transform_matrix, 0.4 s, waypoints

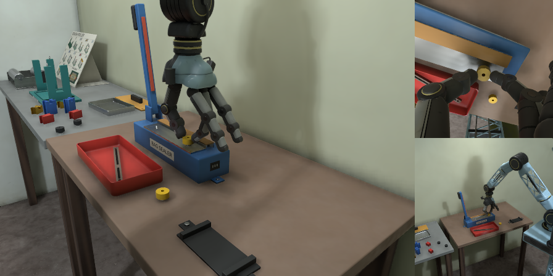R 714 53 101, 1 1 -100, 1 -100 -1, 20, tips 0 -23 175, 30 112 167, 0 20 177, -30 112 167. Camera 171 -388 355, 76 54 -36, 58 -81 1
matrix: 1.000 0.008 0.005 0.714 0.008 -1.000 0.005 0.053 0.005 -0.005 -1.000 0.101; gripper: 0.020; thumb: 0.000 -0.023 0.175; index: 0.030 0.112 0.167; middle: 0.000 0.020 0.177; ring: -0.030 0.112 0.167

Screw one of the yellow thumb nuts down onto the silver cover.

matrix: 0.804 -0.594 0.002 0.713 -0.594 -0.804 0.005 0.054 -0.002 -0.005 -1.000 0.099; gripper: 0.005; thumb: 0.000 -0.022 0.175; middle: 0.000 0.018 0.177; ring: -0.030 0.113 0.166
